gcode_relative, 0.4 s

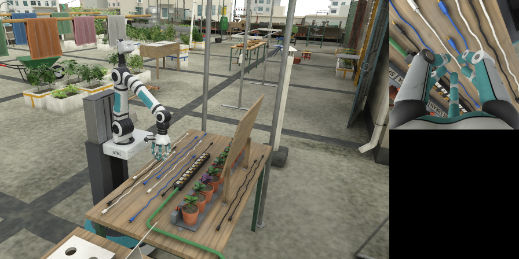R 436 -134 131, 0 -16 -99, 0 99 -16, 31, tips 0 -24 146, 22 -7 146, 14 19 146, -14 19 146, -22 -7 146. Base. Camera 1239 -1428 983, -38 83 -40, 91 42 3

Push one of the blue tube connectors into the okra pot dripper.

G91 G1 X0.6 Y0.5 Z-24.8 A0.0 B0.0 C0.0 S31.2
